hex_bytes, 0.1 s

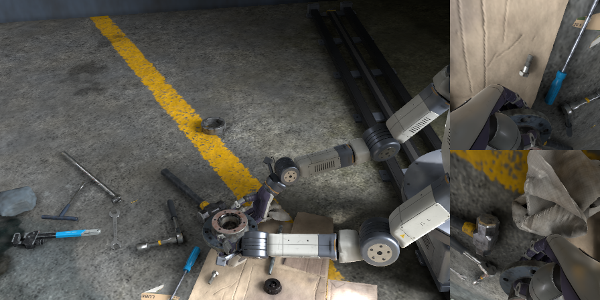R -32 1166 1312, -94 13 -32, 12 99 5, 27, tips 15 29 124, 21 71 126, 4 71 126, -13 73 123, -27 79 109. L -80 1166 1174, -53 13 84, -7 -99 11, 28, tips 15 -28 124, 21 -71 126, 4 -71 126, -12 -77 122, -27 -80 109. Base. Camera 1250, -3 57 82, 100 5 0

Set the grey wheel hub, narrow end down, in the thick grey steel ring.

8047CC801800800800FFF81488C7B97FA7B27E47FF7D47F18008008008008008008018347FE800800800FFF80E76F7C080184C7E480182A7F680080F7FB80280E7FF800800800
